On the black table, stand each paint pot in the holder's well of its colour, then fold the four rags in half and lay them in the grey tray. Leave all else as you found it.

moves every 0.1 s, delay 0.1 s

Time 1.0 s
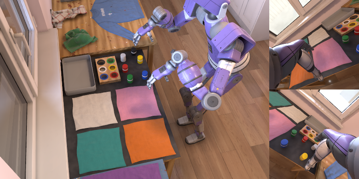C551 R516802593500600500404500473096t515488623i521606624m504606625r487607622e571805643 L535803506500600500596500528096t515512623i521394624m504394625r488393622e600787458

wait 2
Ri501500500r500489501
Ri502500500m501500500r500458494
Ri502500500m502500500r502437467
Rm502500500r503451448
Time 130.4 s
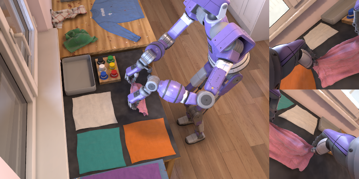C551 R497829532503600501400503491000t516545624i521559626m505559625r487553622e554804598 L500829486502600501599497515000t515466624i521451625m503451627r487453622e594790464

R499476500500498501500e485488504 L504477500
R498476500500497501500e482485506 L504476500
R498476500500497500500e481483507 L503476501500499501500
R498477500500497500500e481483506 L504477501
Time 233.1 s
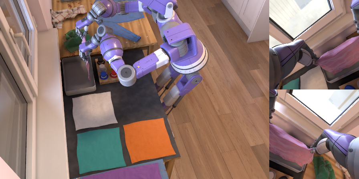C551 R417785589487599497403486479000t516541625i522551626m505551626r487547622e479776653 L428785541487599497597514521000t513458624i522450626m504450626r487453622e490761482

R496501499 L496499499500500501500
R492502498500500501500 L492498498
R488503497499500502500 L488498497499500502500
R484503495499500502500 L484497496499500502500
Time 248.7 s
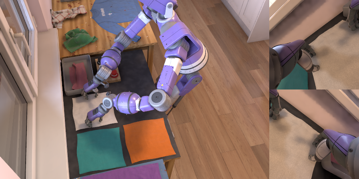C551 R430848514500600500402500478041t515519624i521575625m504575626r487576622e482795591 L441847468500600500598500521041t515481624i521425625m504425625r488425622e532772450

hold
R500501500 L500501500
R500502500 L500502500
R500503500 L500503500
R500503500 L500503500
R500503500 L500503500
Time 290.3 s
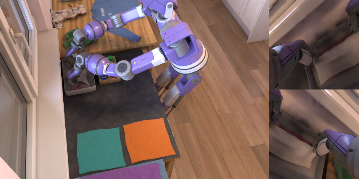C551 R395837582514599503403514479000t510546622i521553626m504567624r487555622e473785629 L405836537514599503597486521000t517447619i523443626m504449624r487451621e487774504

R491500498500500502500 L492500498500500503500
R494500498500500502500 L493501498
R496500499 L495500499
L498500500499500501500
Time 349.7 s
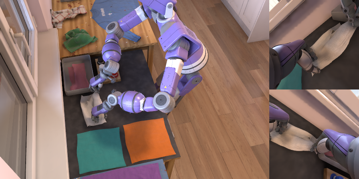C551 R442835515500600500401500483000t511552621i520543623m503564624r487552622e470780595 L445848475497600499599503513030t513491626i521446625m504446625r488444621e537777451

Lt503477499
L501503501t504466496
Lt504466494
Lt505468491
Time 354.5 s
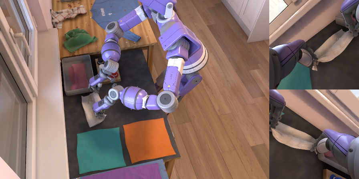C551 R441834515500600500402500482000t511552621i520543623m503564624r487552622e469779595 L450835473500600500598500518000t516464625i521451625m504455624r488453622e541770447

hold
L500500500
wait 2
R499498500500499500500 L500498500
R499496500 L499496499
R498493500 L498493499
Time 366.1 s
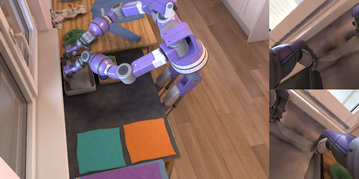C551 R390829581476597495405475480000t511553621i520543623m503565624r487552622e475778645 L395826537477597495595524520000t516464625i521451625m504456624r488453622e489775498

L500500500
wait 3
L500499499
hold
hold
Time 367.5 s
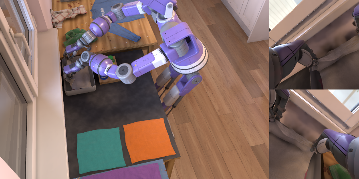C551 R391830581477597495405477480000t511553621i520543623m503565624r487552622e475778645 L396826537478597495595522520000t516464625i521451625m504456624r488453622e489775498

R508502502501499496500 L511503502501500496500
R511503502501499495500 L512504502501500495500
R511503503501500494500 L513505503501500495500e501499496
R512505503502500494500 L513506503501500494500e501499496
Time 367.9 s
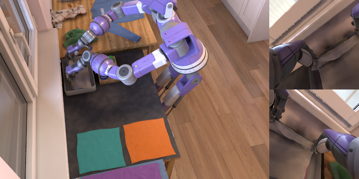C551 R395831582483599496404483479000t511553621i520543623m503565624r487552622e475776647 L401828538484599496597516521000t516464625i521451625m504456624r488453622e490775496

R512507502502500494500 L513507503501500494500e501500497
R511508502501500494500 L512508503501500495500
R509506502501500495500 L512508503501500495500
R507506502501500496500 L512509503501500495500
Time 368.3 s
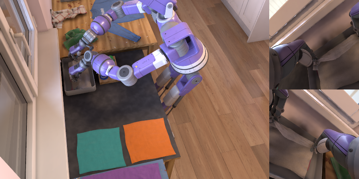C551 R400833583491600497403490479000t511553621i520543623m503565624r487552622e475776648 L406831539491600498597510521000t516464625i521451625m504456624r488453622e490776495

R507506501501500496500 L511510502502500495500
R507507502501500496500 L510510502502500495500
R508508502501500495500 L510510502501500495500
R508510502501500495500 L510511503501500495500
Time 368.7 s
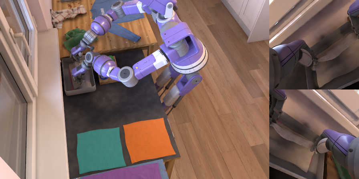C551 R403836584496600499402496479000t511553621i520543623m503565624r487552622e476776648 L410834540498600500598502521000t516464625i521451625m504456624r488453622e492777495

R508511501501500494500 L509513502501500495500
R507511501501500495500 L508513502501500495500
R505510501501500495500 L507513502501500495500
R505510501501500495500 L507512502501500495500
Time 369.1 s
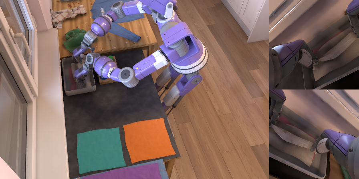C551 R406840585504600500402504479000t511553621i520543623m503565624r487552622e476777647 L414840541505600501598495521000t516464625i521451625m504456624r488453622e492779495

R504508501501500496500 L506510501501500496500
R503507501501500497500 L504509500500500497500
R502505501 L503507500500500498500
R501503500500500499500 L502504500
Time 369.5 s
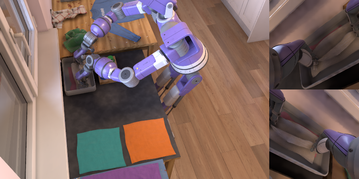C551 R408844585509600502403509479000t511553621i520543623m503565624r487552622e475778646 L417844542510599502597490521000t516464625i521451625m504456624r488453622e493781497

R500502500 L501502500
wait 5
L500501500
hold
hold
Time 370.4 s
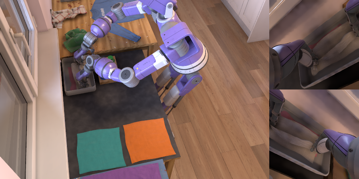C551 R408844585510600501403510479000t511553621i520543623m503565624r487552622e475778646 L417844542510599502597489521000t516464625i521451625m504456624r488453622e493781497

hold
Rt509532479 L500500501t505456475i497525486
R501500501t507519488i499492495m501492497r500504500 L501500501t503468484i498515492m501502497r499494501
R502500501t505493500i501512502m501500500r500512500 L502500501500500499500t500492496i499494499m500487501r500489500
R503500501501500499500t504473503i501527504m501505501r500517500 L503500500t499511500i500481501m500474503r500480500
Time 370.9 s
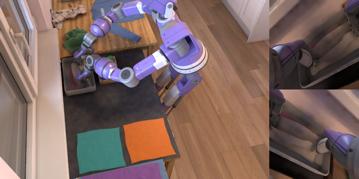C551 R408844585510600501403510479000t511552621i520543622m503565624r487555622e475778646 L417845542511599502597489521000t516463625i521450625m504454624r487450622e493781497

R503500500t504469504i501523503m501506501r500512500 L502500500t499515500i500480501m500478501r501485500
R503499500t505471505r500508500 L502500500t499517501i501483500m500485500r500490500
R503500501t501489501i500507500 L503500501t500507500i500494499m500496499r500494500
R503500501t500498500 L503500501
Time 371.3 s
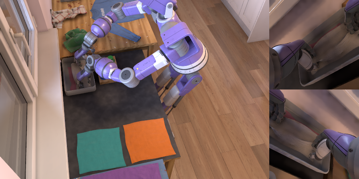C551 R410844585510599502403511479032t515522625i521567625m504571625r487571622e476778647 L419845542511599502597489521034t515477624i521428625m504429625r488431622e493782496

R502500501t500501500 L503500500501499499500i500501500
R502500501500500499500 L503500500
R503500501t500501500 L503499501
R503500500
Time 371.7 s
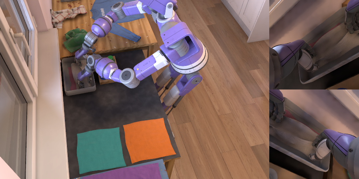C551 R411844586511599502403512479033t515523625i521570626m504571625r487571622e476778647 L420844542512599503597488521033t515477624i521429625m504429625r488429622e494782496

R502500500 L502500501e498497498
R501500500
R501499500 L501499500
R501496500 L501496500
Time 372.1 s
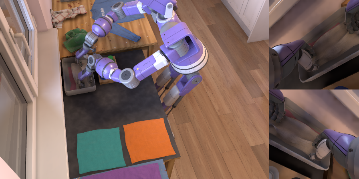C551 R412844586511599502403512479032t515523625i521570626m504571625r487571622e476778648 L420844543512599503597487521033t515477624i521429625m504429625r488429622e493781495

R501494500 L501494500
R501491500 L501491500
R500488500499500501500 L500488500499500501500
R500485501499500502500 L500486500499500502500
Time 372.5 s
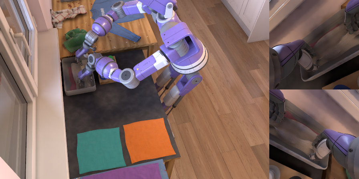C551 R412841586511599502403511479032t515523625i521570626m504571625r487571622e476777649 L421842543512599503597488521033t515477624i521429625m504429625r488429622e493780494

R500484500500500503500e499492506 L500485500499500503500
R499484499500500503500e499491505 L499483500499500503500
R498484499499500503500 L498483500500500503500
R497484500499500504500 L498484500500500503500
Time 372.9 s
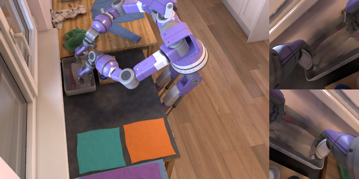C551 R412835586507600501403507479032t515523625i521570626m504571625r487571622e476774651 L420835543508600501597492522033t515477624i521429625m504429625r488429622e493779492

R498484500499500504500 L499486499499500503500
R498485500499500503500 L498485499499500504500
R498486500499500503500 L498487500499501504500
R498490500 L499490500
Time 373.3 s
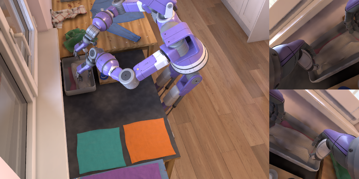C551 R410828586502600500402502479032t515523625i521570626m504571625r487571622e477772653 L419829542503600501598497522033t515477624i521429625m504429625r488429622e493777490

R499493499500500502500 L499493500500500501500
R499496500 L499496500
R500498500 L500499500
L500499500
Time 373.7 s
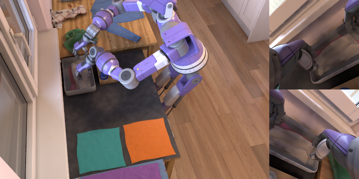C551 R410826586499600500402499479032t515523625i521570626m504571625r487571622e477772653 L419826542501600500598499521033t515477624i521429625m504429625r488429622e493776490

hold
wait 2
B500502500
B500506500
B500510500
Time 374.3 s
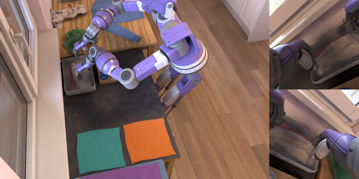C551 R410826585500600500402499479032t515523625i521570626m504571625r487571622e477771653 L419826542501600500598499521033t515477624i521429625m504429625r488429622e493776489

B500515500
R500500499 B500519500
B500523500
B500526500
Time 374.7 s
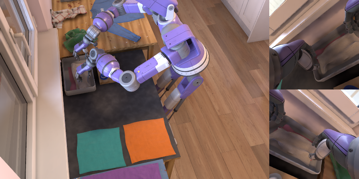C551 R411826579500600500402500479032t515523625i521570626m504571625r487571622e479772645 L420826536501600500598499521033t515477624i521429625m504429625r488429622e494776482

B500530500
B500533500
B500535500
B500537500
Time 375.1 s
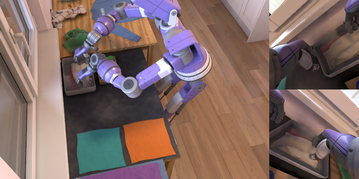C551 R414826567500600500402500479032t515523625i521570626m504571625r487571622e481772633 L423826523501600500598499521033t515477624i521429625m504429625r488429622e497776469

B500538500
B500540500
B500541500
B500541500
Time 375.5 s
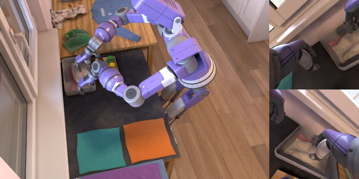C551 R418826551500600500402500479032t515523625i521570626m504571625r487571622e485772617 L427826508501600500598499521033t515477624i521429625m504429625r488429622e501776453

B500540500
B500539500
B500537500
B500536500
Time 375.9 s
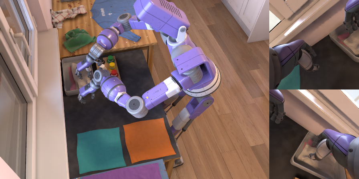C551 R421826535500600500402500479032t515523625i521570626m504571625r487571622e489772601 L430826492501600501598499521033t515477624i521429625m504429625r488429622e504776437

B500534500
B500532500
B500529500
B500525500
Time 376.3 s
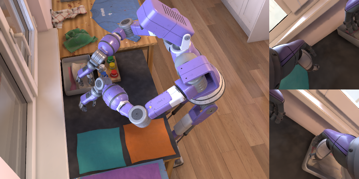C551 R424826521500600500402500479032t515523625i521570626m504571625r487571622e492772588 L433826478501600501598499521033t515477624i521429625m504429625r488429622e507776424

B500521500
B500517500
B500513500
B500509500
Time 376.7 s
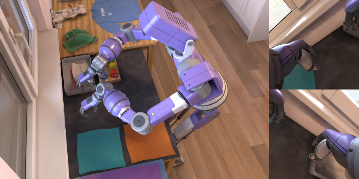C551 R426826513500600500402500479032t515523625i521570626m504571625r487571622e493772581 L435826470501600501598499521033t515477624i521429625m504429625r488429622e509776417

hold
hold
hold
R502500498 L502500498
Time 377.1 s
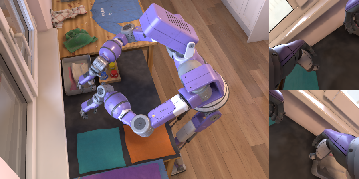C551 R426826512500600500402500479032t515523625i521570626m504571625r487571622e493772580 L436826469501600501598499521033t515477624i521429625m504429625r488429622e509776416

R504501494 L504501494
R508502488 L508502487
R511503483 L511502482
R516503476 L516503475
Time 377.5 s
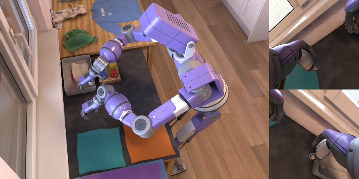C551 R429826509500600500402499479032t515523625i521570626m504571625r487571622e493773578 L438827465501600500598499521033t515477624i521429625m504429625r488429622e512777411

R520504470500501500500 L519503470500501501500
R523505466 L522505465e524499466
R525505464 L524505463e526497465
R526505462500500501500 L526505461500501500500e530496465
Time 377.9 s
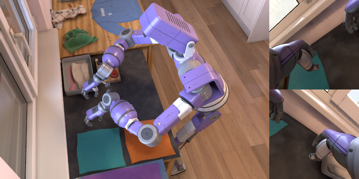C551 R437828496499600500402499480032t515523625i521570626m504571625r487571622e491778570 L446828453500600500598500520033t515477624i521429625m504429625r488429622e521777398

R526505462500501501500 L526505461e532496467
R526505461 L525504459e533494468
R526506462 L525506461500500500500e534493471
R526505463 L524505461e535491473
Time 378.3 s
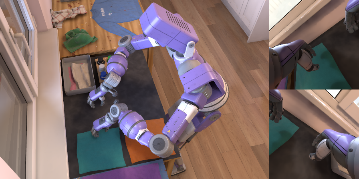C551 R446830483498600499402498481032t515523625i521570626m504571625r487571622e490782562 L455830438499600500598501520033t515477624i521429625m504429625r488429622e531775388

R526504463 L524504461499501501500e536489475
R526506463500501500500 L525506462e536488477
R525505463 L525505462500501500500
R524505464e503507464 L524504463500501500500
